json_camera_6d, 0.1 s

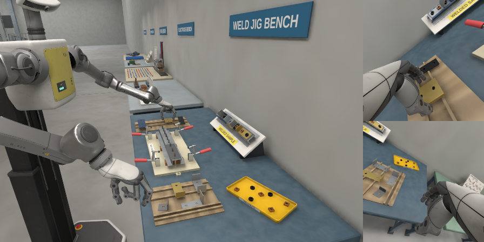R -148 234 691, 3 93 36, 100 -1 -6, 58, tips 13 14 134, 25 88 136, 6 88 136, -11 44 71. L -102 -23 1759, 2 93 36, -97 11 -21, 65, tips 12 -11 134, 25 -91 136, 7 -92 135, -11 -43 71. Base. Camera 649, -3 -93 -36
{"right": {"position": [-0.148, 0.234, 0.691], "rotation": [0.056, -0.362, 0.930, 0.998, -0.009, -0.064], "gripper": 0.058, "thumb": [0.013, 0.014, 0.134], "index": [0.025, 0.088, 0.136], "middle": [0.006, 0.088, 0.136], "ring": [-0.011, 0.044, 0.071]}, "left": {"position": [-0.102, -0.023, 1.759], "rotation": [0.234, 0.345, -0.909, -0.972, 0.105, -0.210], "gripper": 0.065, "thumb": [0.012, -0.011, 0.134], "index": [0.025, -0.091, 0.136], "middle": [0.007, -0.092, 0.135], "ring": [-0.011, -0.043, 0.071]}, "base": [0.000, 0.000, 0.000]}

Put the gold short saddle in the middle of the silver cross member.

{"right": {"position": [-0.148, 0.234, 0.691], "rotation": [0.056, -0.362, 0.930, 0.998, -0.009, -0.064], "gripper": 0.058, "thumb": [0.012, 0.014, 0.134], "index": [0.025, 0.088, 0.136], "middle": [0.006, 0.089, 0.136], "ring": [-0.011, 0.044, 0.071]}, "left": {"position": [-0.102, -0.010, 1.763], "rotation": [0.234, 0.345, -0.909, -0.972, 0.106, -0.209], "gripper": 0.066, "thumb": [0.012, -0.010, 0.134], "index": [0.025, -0.091, 0.136], "middle": [0.007, -0.092, 0.135], "ring": [-0.011, -0.044, 0.071]}, "base": [0.000, 0.000, 0.000]}
